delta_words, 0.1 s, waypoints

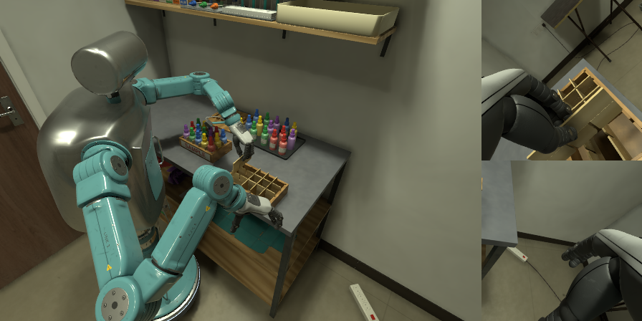R 45 565 425, 0 100 0, 98 0 18, 96, tips 15 -12 123, 21 106 124, 4 106 125. L 17 604 785, 3 100 -2, -79 4 62, 0, tips 16 -40 124, 24 -53 125, 7 -52 125. Base. Camera 752, 1 62 78, 100 -1 0

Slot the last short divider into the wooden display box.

R right 0 tipaway 0 L right 1 down 13 near 1 tipaway 0t501489496i499504498m499505497 B500500500
